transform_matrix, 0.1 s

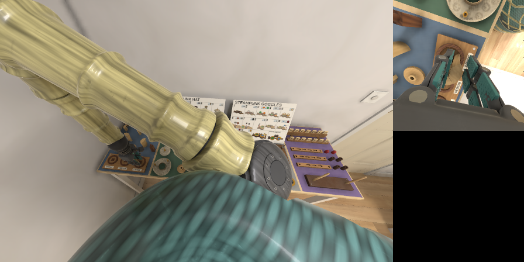R 603 -96 99, 3 -5 -100, -55 83 -6, 29. Base. Camera 98 -58 848, 38 -47 -79, -78 -63 0
matrix: -0.834 -0.550 0.031 0.603 -0.551 0.833 -0.046 -0.096 0.000 -0.055 -0.998 0.099; gripper: 0.029
base: 0.000 0.000 0.000

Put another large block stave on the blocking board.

matrix: -0.732 -0.680 0.038 0.610 -0.681 0.731 -0.040 -0.099 0.000 -0.055 -0.998 0.123
